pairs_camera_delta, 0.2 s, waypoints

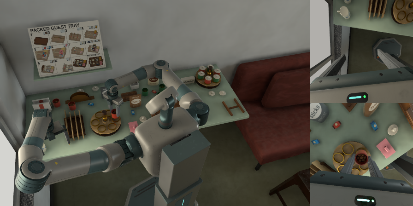R -271 66 1856, -4 65 76, 82 46 -35, 48. L -527 233 1457, -3 66 75, 84 -38 38, 128. Base. Camera 1558, 4 -66 -75

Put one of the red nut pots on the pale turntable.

R: position x=-1 y=+6 z=+7 rotation rx=+0.1 ry=+0.0 rz=+0.1 grip=-8 | L: position x=+0 y=+0 z=+0 rotation rx=+0.1 ry=-0.1 rz=+0.0 | base forward=+0 left=+0 turn_left=+0.0
